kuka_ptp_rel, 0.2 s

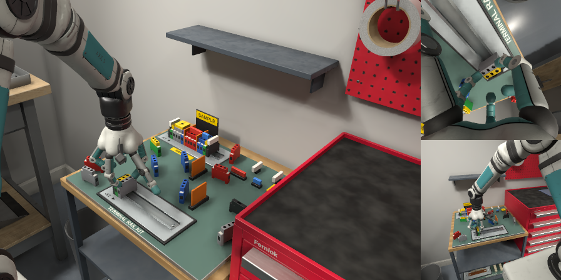R joints -27 24 108 0 47 -59, 515 231 73, 1 1 -100, 8 100 1, 104, tips 0 -126 122, 24 -8 148, 16 22 108, -16 22 108, -25 -8 148. Torso joints 594. Base. Camera 4 -411 650, 70 51 -50, 61 -80 3

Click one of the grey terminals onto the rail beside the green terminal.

PTP_REL {A1 0.02, A2 0.69, A3 0.18, A4 0.00, A5 -0.85, A6 -0.03}
